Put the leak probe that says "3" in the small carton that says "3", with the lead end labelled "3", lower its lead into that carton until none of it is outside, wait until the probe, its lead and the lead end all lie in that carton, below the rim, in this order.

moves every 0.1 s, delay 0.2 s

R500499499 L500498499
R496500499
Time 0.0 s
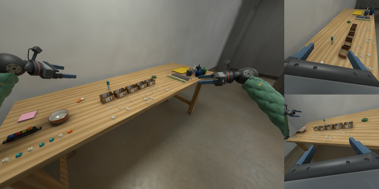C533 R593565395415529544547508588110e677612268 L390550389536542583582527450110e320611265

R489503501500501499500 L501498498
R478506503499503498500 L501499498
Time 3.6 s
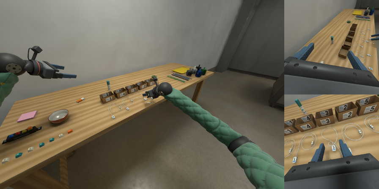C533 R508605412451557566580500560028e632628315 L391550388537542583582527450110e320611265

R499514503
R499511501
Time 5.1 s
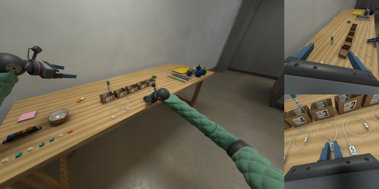C533 R507615413451558565580500560014e631632313 L391550388537542583582527450110e320611265

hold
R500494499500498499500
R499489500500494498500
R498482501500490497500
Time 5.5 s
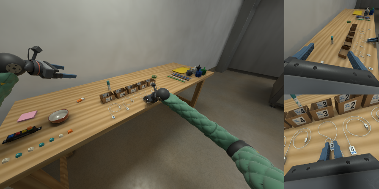C533 R506615413451558565580500560014e631631313 L391550388537542583582527450110e320611265

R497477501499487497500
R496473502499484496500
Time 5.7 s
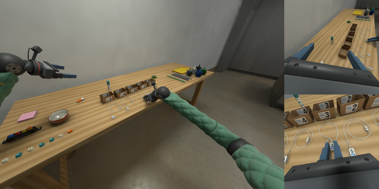C533 R506613414449559562576499565014e631629315 L391550388537542583582527450110e320611265

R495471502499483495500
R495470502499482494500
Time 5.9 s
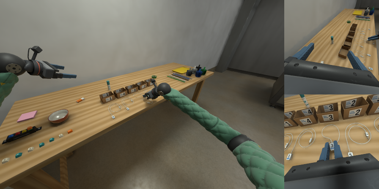C533 R505608414444561557570497572015e632625317 L391550388537542583582527450110e320611265

R494472503499482494500
R492479507499482495500
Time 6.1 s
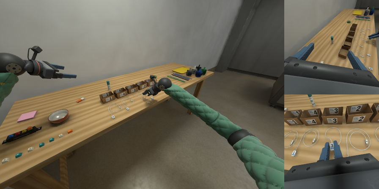C533 R504601415439564547557494582014e632615323 L391550388536542583582527450110e320611264

R490485510499482495500
R488492514499482495500
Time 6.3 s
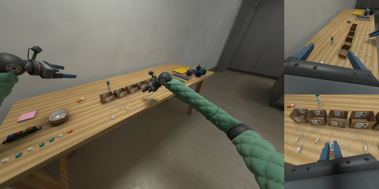C533 R502596416436567538546493589014e631610327 L391550388536542583582527450110e320611264

R487496516499483494500
R486500517499483494500
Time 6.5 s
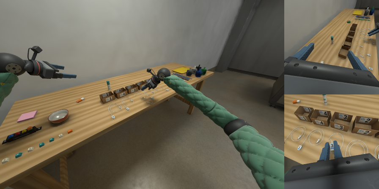C533 R499595419434570529533492594014e627606331 L391550388536542583582527450110e320611264

R486500518500483495500
R486501518500482495500
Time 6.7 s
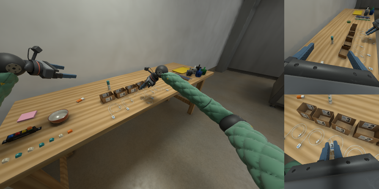C533 R497595422434572523524492597014e624604333 L391550388536542583582527450110e320611264

R486500518499482494500
R486500518499483494500
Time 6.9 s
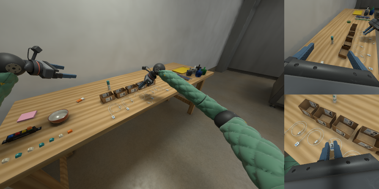C533 R494595426435574514511491599014e618601337 L391550388536542583583527450110e320611264

R486500518500483495500
R487500518500483495500
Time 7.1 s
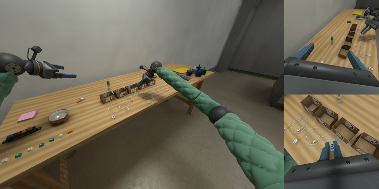C533 R490596431437578503495493600014e608595344 L391550388536542583583527450110e320611264

R488500518499483494500
R488499518499483494500
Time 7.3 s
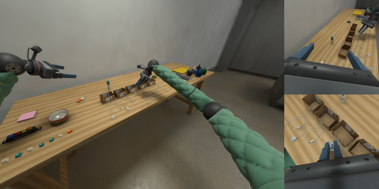C533 R487596435440580494482493598014e600591347 L391550388536542583582527450110e320611264

R487500517500483494500
R488500517500484495500
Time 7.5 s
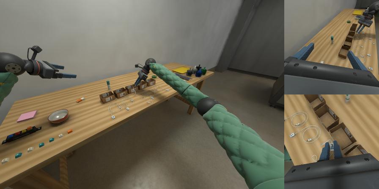C533 R485597438444582488472495596014e596588349 L391550388536542583583527450110e320611264

R490499515500486495500
R492499512500488496500
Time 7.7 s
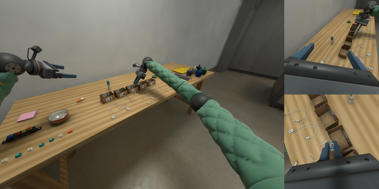C533 R482597442449584481460496592014e586583352 L391550388536542583583527450110e320611264

R494499509500491497500
R497498506500493498500
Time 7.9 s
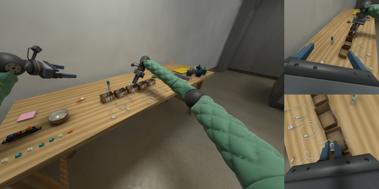C533 R480597446455585475450499586014e574576355 L392550388536542583583527450110e321610264

R498499503501495498500
R499498501
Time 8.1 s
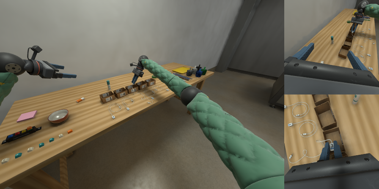C533 R479597447457586473446500584014e571574356 L392550388536542583583527450110e321610264

hold
R501498499500500500500
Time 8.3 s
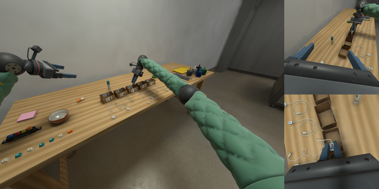C533 R479597448459587472443500582014e567571356 L392550388536542583582527450110e321610264

hold
hold
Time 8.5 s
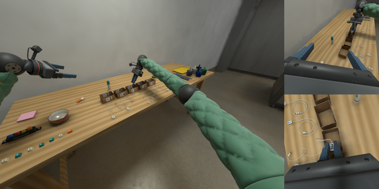C533 R479597448459587472443500582014e566571356 L392550388536542583582527450110e321610264

R500507498
R500516497500501500500
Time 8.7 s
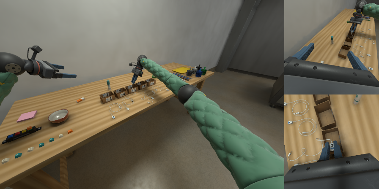C533 R478597448459587472443500582014e566571356 L392550388536542583582527450110e321610264

R499525497500502500500
R499526497500502500500
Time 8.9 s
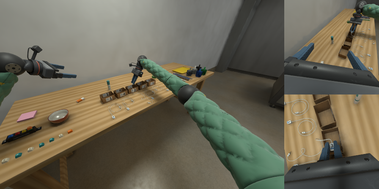C533 R478600448459587472443500582014e566572356 L392550388537542583582527450110e321610264

R499524497
R499518498
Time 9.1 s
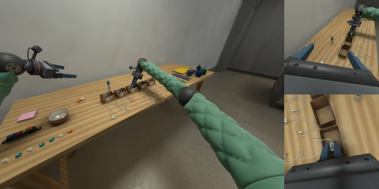C533 R478605448459587472445500583014e567575356 L392550388537542583582527450110e321610264

R500513498
R500511498500501500514
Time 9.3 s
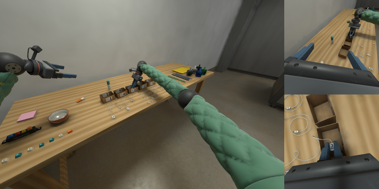C533 R478611447458587472445500583014e567579355 L392550388537542583582527450110e321610264

R501506498500501500508
hold
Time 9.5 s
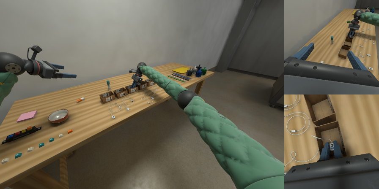C533 R477613447459587472445500583014e567580355 L392550388537542583582527450110e321610264

hold
hold
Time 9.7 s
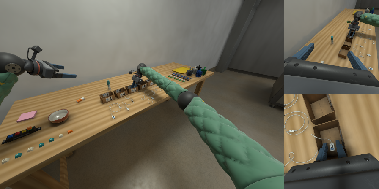C533 R477615447458587472446500584024e567581355 L392550388537542583582527450110e321610264

hold
hold
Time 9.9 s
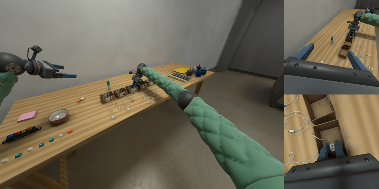C533 R477615447458587473446500584022e567581355 L392550388537542583582527450110e321610264

hold
R501490499
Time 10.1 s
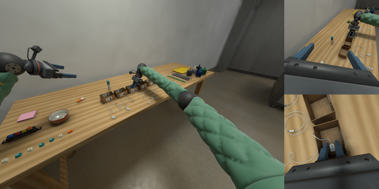C533 R477615447458587473446500584022e567581355 L392550388537542583582527450110e321610264

R502480499
R505468496500501501500
R509463491500503502500
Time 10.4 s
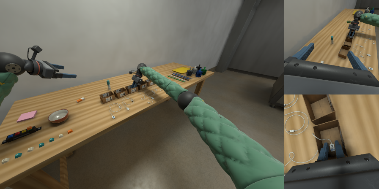C533 R477614447458587473446500584022e567580355 L392550388537542583582527450110e321610264

R516465481500509505500
R523474470499514507500
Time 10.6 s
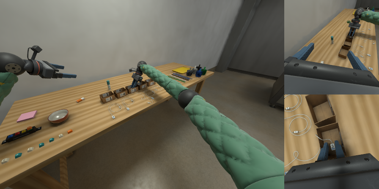C533 R479606447458586473446500584022e572577355 L392550388537542583582527450110e321610264

R529482463498517508500e561534484
R528484463498517509503e556535480 L502498499
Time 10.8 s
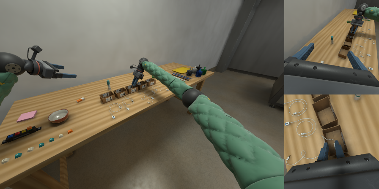C533 R481600444454586475450499587022e577578355 L392550388537542583582527450110e321610264

R526490463498517509500
R526495464498517509508 L500499499
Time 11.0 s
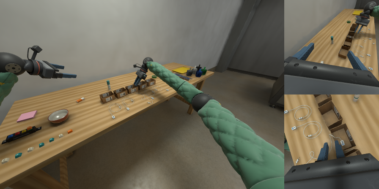C533 R486597437447583481462497592022e591585351 L392550388537542583582527450110e320610264

R527501464498517509500
R530505464498518509505
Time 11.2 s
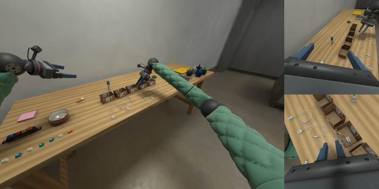C533 R491594430440579487474496596025e604591346 L392550388537542583582527450110e320611264

R530509464498518509500 L501498499
R529511464498517508505
